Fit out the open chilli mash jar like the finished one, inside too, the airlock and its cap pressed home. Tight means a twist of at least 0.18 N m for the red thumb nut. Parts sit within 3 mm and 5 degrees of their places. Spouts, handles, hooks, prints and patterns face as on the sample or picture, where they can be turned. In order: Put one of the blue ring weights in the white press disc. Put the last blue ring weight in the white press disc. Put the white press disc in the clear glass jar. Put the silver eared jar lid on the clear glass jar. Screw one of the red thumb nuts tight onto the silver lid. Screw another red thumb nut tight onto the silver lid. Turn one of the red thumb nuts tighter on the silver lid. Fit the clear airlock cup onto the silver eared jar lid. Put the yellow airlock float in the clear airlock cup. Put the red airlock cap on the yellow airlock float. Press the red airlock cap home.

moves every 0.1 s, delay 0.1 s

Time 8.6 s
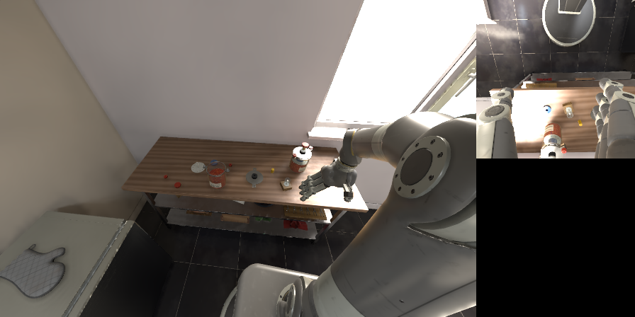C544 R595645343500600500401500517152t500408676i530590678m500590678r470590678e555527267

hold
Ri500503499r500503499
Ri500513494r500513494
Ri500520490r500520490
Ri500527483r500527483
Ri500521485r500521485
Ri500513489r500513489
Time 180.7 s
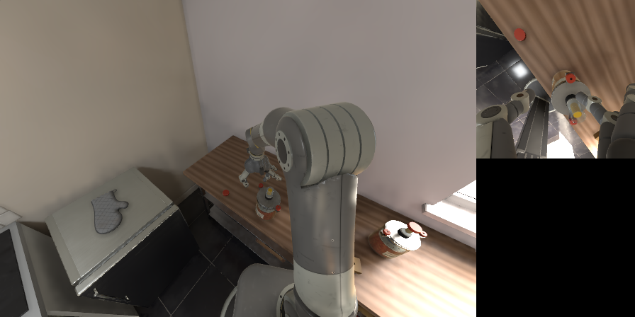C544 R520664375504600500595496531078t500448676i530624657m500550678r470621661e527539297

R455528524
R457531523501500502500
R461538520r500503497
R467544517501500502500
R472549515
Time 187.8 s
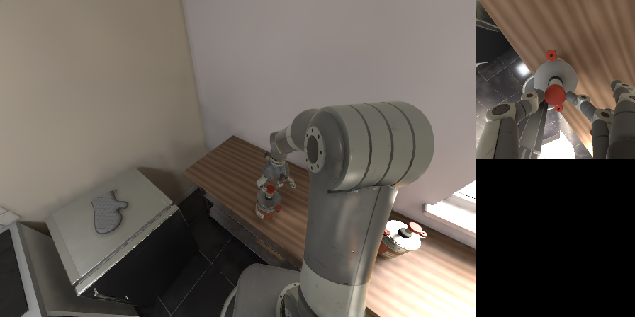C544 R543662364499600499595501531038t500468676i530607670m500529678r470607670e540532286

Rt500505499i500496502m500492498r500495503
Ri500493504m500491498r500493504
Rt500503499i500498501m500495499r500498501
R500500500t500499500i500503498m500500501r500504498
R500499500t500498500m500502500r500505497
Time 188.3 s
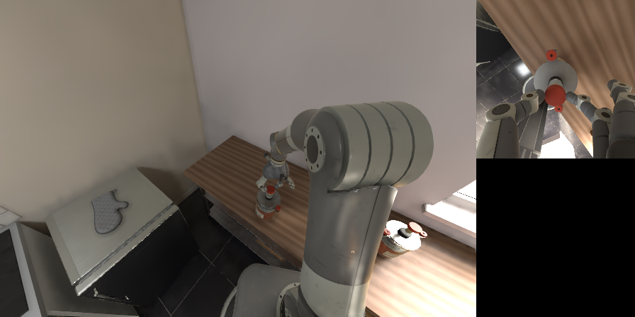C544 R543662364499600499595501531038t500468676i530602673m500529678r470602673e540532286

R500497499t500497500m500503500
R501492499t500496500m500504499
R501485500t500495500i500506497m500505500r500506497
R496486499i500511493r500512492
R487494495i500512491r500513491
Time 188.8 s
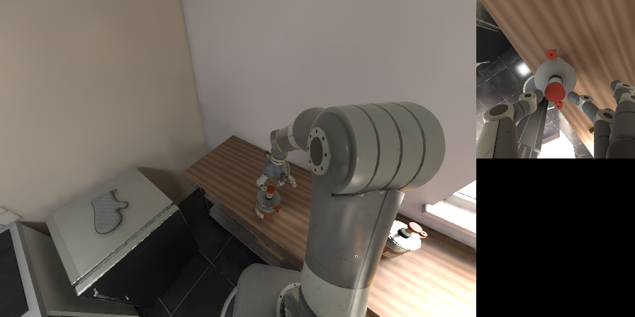C544 R543656363499600499595501531049t500462676i530612667m500535678r470612667e540531283

R481499494501500500500i500511491r500510492
R480500493i500508494m500501500r500507494
R486502494i500505496
R494505498i500502498r500505496
R499508500500500500500i500501499
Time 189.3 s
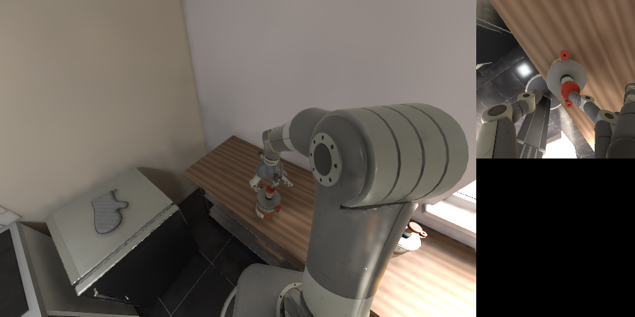C544 R535657361499600500595500531052t500461676i530623658m500536678r470621660e539530281

R500508500
R500508499r500501499
R499511499
R499514499
R499517499m500502503
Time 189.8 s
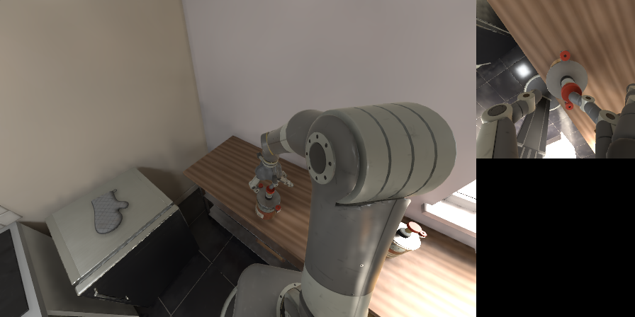C544 R535659361501600501595498531050t500461676i530625657m500535675r470624657e538531282

R498518499
R497517499m500504505
R497517498m500505507
hold
Rm500506508
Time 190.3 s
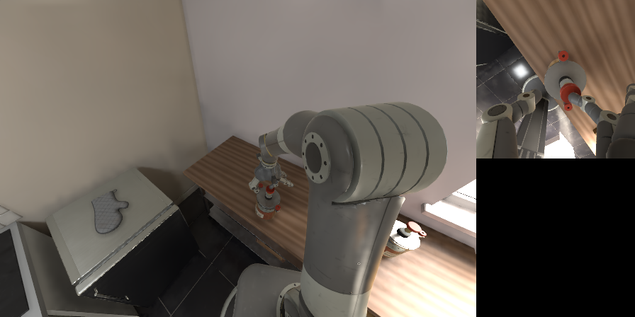C544 R535660362503600502595496530049t500461676i530625657m500534674r470624657e537531283

Rm500507508
Rm500508508
R498513499m500508508
R498506499m500509508
R499494497
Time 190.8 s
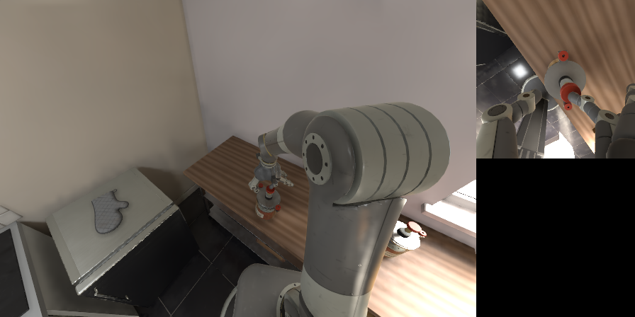C544 R535658361503600502595496530050t500461676i530625657m500535679r470624657e538531281

R500480495m500509504
R503470487m500504500
R504469475m500496496
R503477472m500494495
R502486479
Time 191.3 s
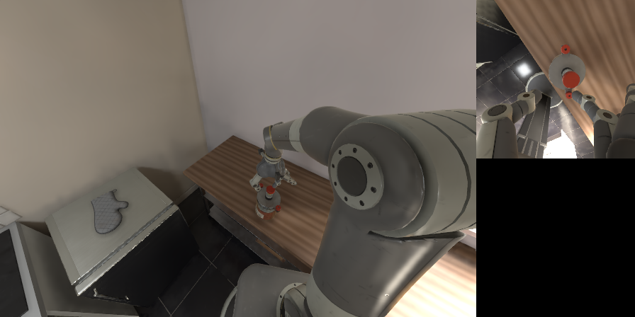C544 R536646353500600501595500531055t500461676i530624657m500540681r470624657e544526266

R501493488
R500497495
hold
R500500500
hold
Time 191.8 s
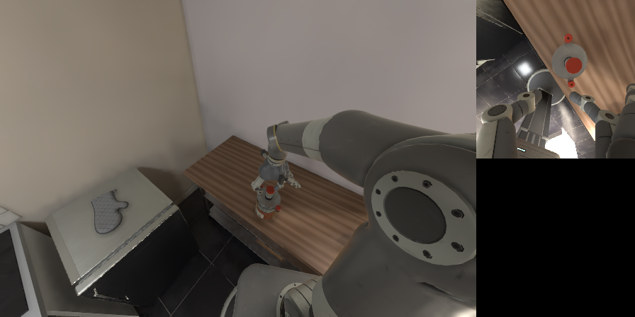C544 R536643348500600500595500531052t500461676i530624657m500537678r470624657e546526262

hold
hold
hold
hold
hold
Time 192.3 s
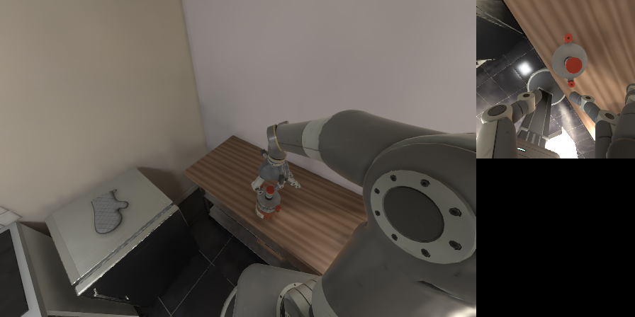C544 R536643348500600500595500531052t500461676i530624657m500537678r470624657e545526262

hold
hold
hold
hold
hold
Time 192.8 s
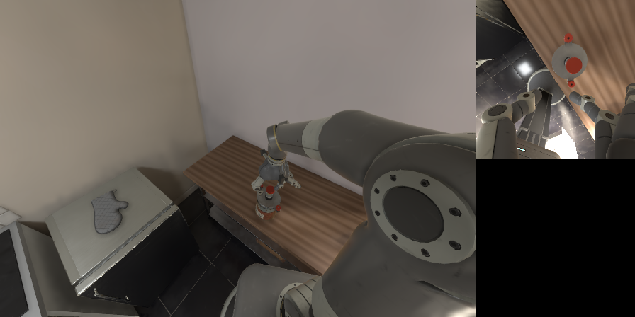C544 R536643348500600500595500531052t500461676i530624657m500537678r470624657e545526262

done
